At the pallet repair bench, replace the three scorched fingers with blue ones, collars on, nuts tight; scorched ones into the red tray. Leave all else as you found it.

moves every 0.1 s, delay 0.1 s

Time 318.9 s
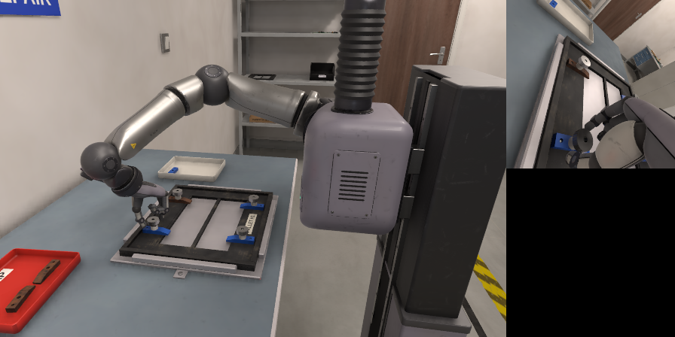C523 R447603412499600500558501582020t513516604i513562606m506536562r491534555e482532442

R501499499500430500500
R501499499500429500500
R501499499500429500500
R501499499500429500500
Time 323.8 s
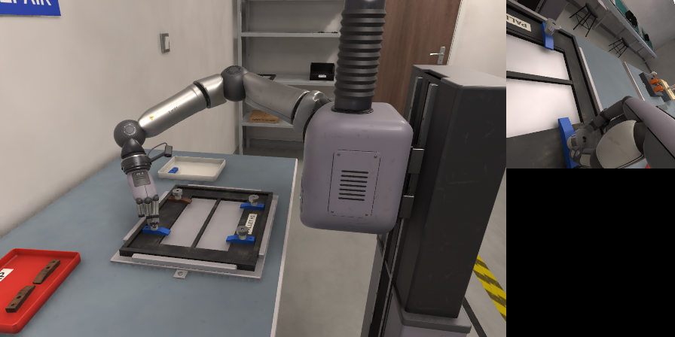C523 R447604412500600501536501407010t512523604i512555605m506537553r491536547e494536471

R501499500498539501500
R501499500499522501500
hold
hold
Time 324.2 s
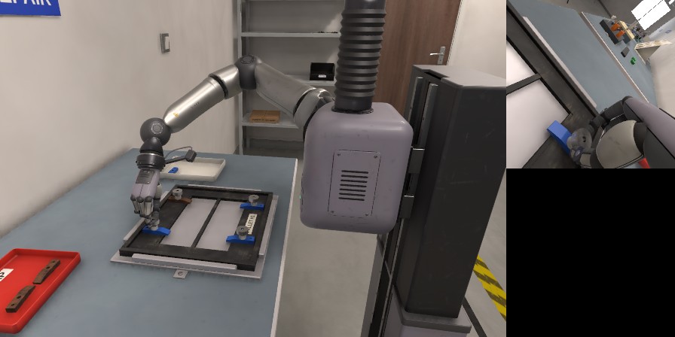C523 R447603412501600500485500401010t512524604i512555605m506537553r491536547e501530477

hold
hold
hold
R501499500500498501500t501507498i501491498
R501499500500495501500t501500500i500499500
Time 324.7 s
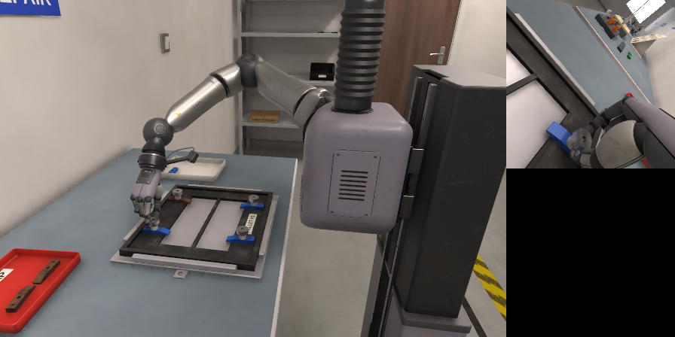C523 R447603412500600500482500402010t512523604i512555605m506537553r491536547e502529477

R500499500500491500500t500498500i500501500
R500500499500487500500t500497500i500502500
R500500499500476500500t499496500i500503500
R501500499500464500500t500496500i501504500m500499502r500499502
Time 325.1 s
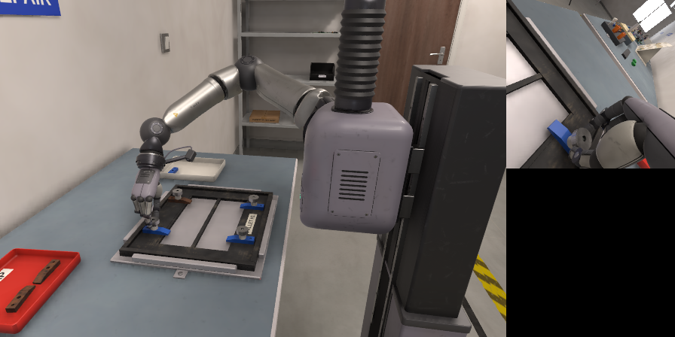C523 R447603412500600500492500400014t513521604i512558606m506537553r491536547e501531477

R501500499500450500500t500497500m500500505r500499504
R501499498500439500500t500498500m500500506r500498505
R500499498500433500500m500500505r500499505
R500499498500429500500m500500505r500499504
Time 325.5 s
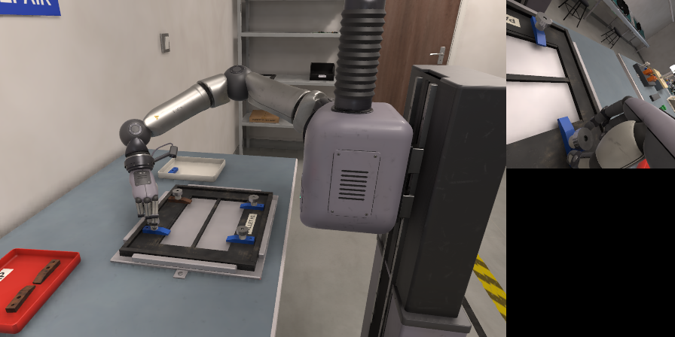C523 R447604413500600500544500410019t512518604i513562606m506537558r491534552e494536472

R501499499500428500500
R501499499500428500500
R501499499500428499500r500500501
R501498498500428499500
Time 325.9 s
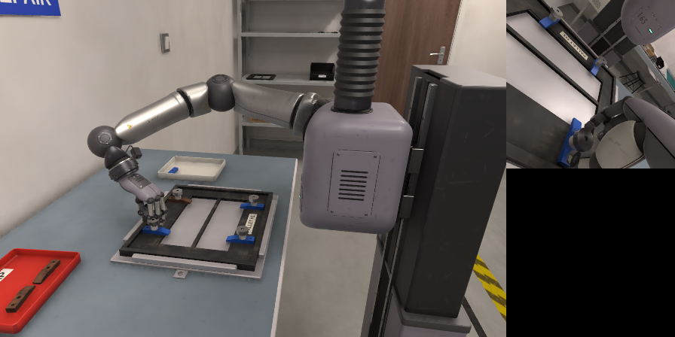C523 R447604413499600500595501468019t512517604i513562606m506537562r491533555e485540457

R501498498501428500500e490490464
R501498498501428500500e496476466
R501499499501428500500
R501499500501428499500
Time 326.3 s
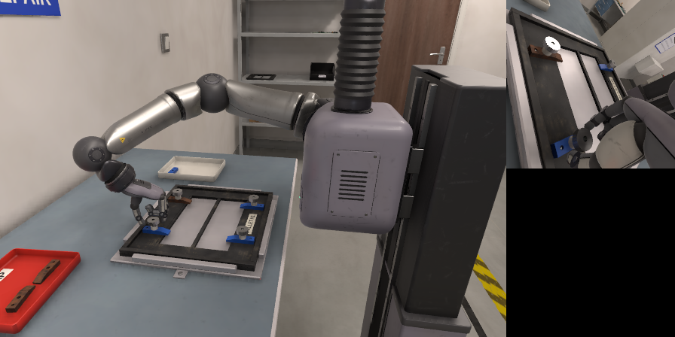C523 R447604412499600500589501545019t512517604i513562606m506537562r491533555e481538445

R501499500500428499500
R501499500500428499500e509474503
R501499500500428500500
R501499500500428500500
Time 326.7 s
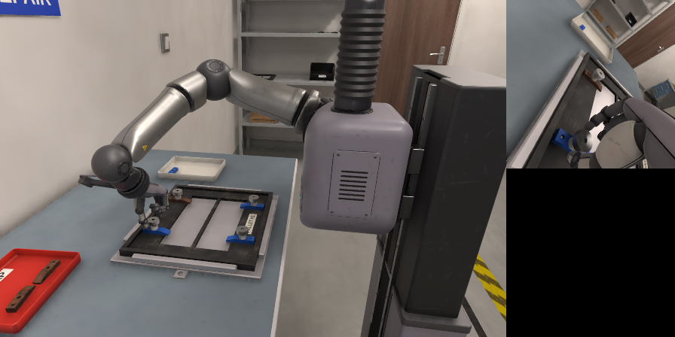C523 R447604412500600500531500595019t512517604i513562606m506537562r491533555e482530442

R501499499500428500500
R501499499500428500500
R501499499501429500500
R501499498500429500500
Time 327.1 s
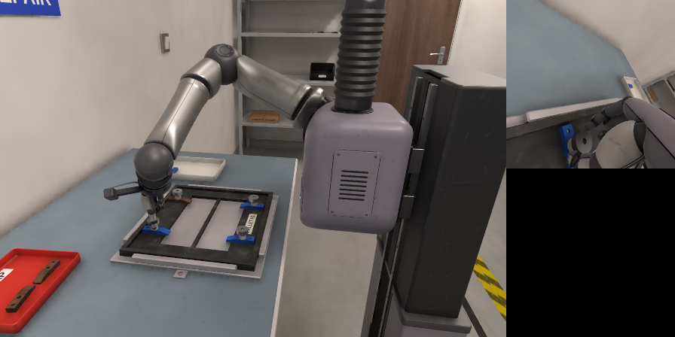C523 R447604413500600499454501589019t512517604i513562606m506537562r491533555e487522448

R502499499500428500500
R502499499500428500500
R502499499500428501500
R501499499500431501500e532504543
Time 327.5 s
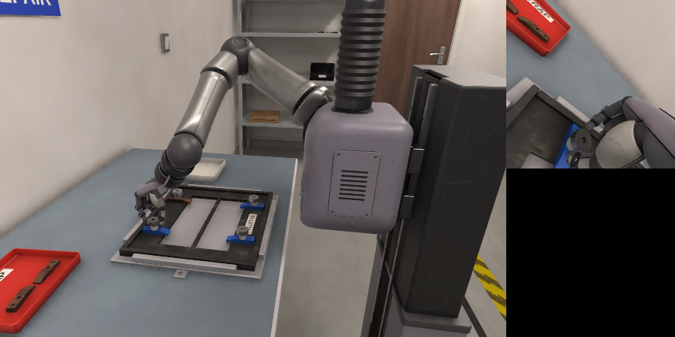C523 R447604413501600500405501531019t512517604i513562606m506537562r491533555e495519462

R501499498500444501500
R501498499500460501500
R500498498500478501500
hold
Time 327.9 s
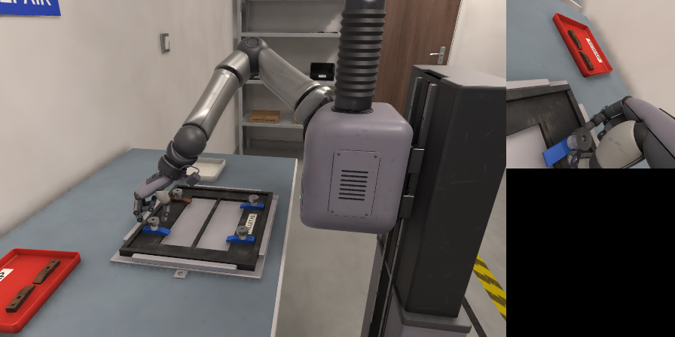C523 R448603413500600500404500472019t512517604i513562606m506537562r491533555e503519473

hold
R500500499500499500500
hold
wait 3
R501499499500501500500t500503501i499495500
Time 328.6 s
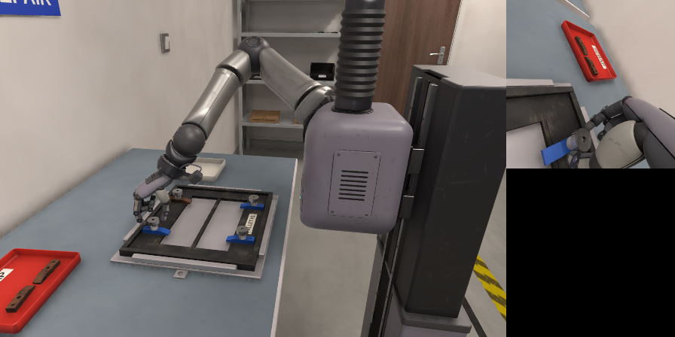C523 R447603412500600500406500467019t512517604i513562606m506537562r491533555e504519473

R501499499500503500500t500504501i499494500
R501499499500504500500t501504500i500494500
R500500499500505500500t500506500i500493500
R500500499500507500500t500506500i500498500
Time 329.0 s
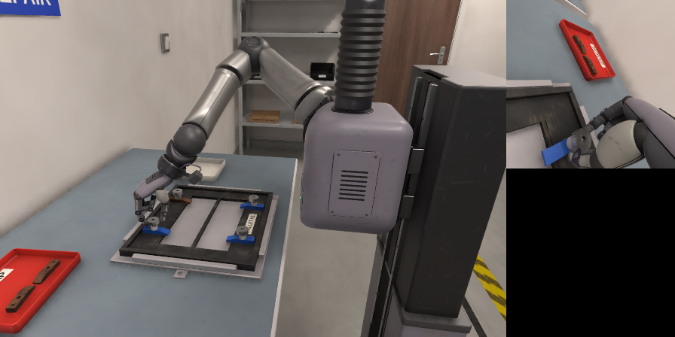C523 R448603412500600500405500470013t513521605i512557606m506537562r491533555e504519473

R500500499500511500500t500503499i501495498
R501500499500520500500t501509497i502489496m500500499r500501498
R500500499500531500500t502515495i503482494m500500497r500500497e486502487
R500499499500546500500t502517495i503482494
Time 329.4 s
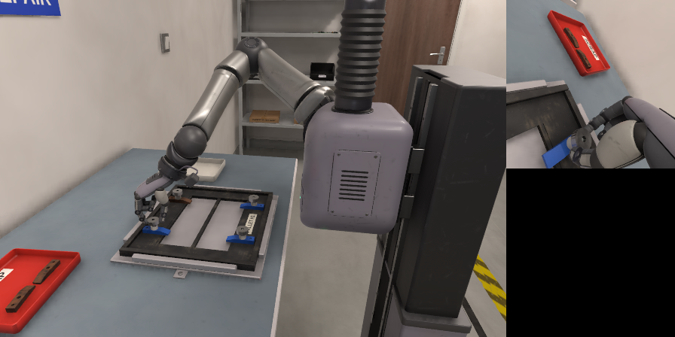C523 R447604412500600500401500484011t512523604i513555605m506537561r491534554e503519472

R500499499501559500500m500500497r500500498
R501499499501568500500m500500497r500500498
R501499499501572500500t504517495r500500498
R501499499501573501500m500500497r500500498e471510454
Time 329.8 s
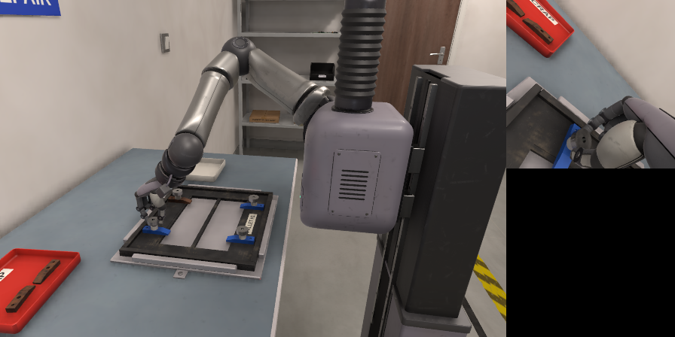C523 R447604412501600500407501536010t511523604i514554605m506537558r491534552e495519463

R501499499501573501500
R501499499501573500500t505517495i501485495m500500498r500501498
R501499499500573500500m500500498r500501498
R500499499500573500500
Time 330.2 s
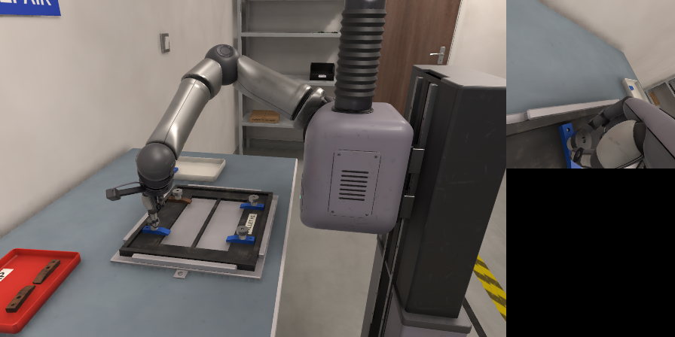C523 R447604412500600500470500595010t511523604i513554605m506537555r491534549e487522449

R500499499500573500500
R500499499501573500500m500501499r500501499
R500499499500573500500
R500499499500573500500
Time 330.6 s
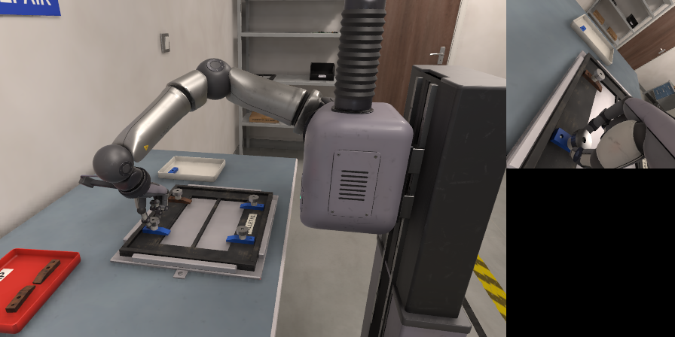C523 R448604412500600500548500588010t512523604i513554605m506538553r491535548e482529442

R500499499500573500500
R500499500500574500500
R500499500500574500500
R500499500500574500500
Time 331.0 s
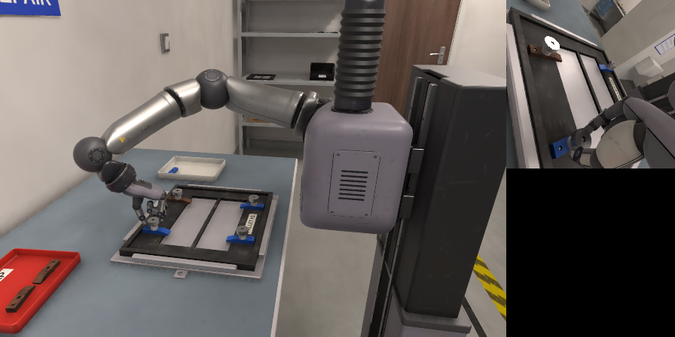C523 R448604412500600499596501527011t512523604i513554605m506538553r491536547e481535444

R500499500500573500500
R500499501500573499500e521503550
R500499501500574499500e527505556
R500499501500574500500e533504558
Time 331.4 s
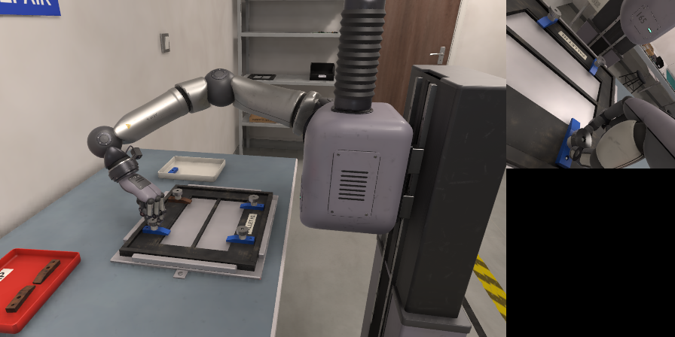C523 R448604412500600500586501449011t512523604i513554605m506538553r491536547e484536455

R500499501500574500500
R500499500500574501500
R501499500499571501500
R501499500499557501500
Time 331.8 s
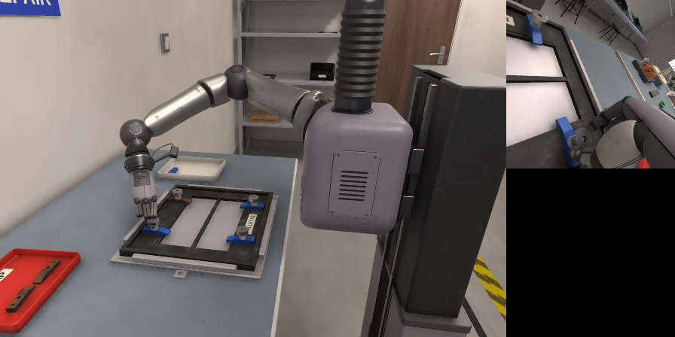C523 R447604412500600502523501403010t512524604i512555605m506538553r491536547e494536472

R501499500498540501500
R501499500499522501500
hold
hold
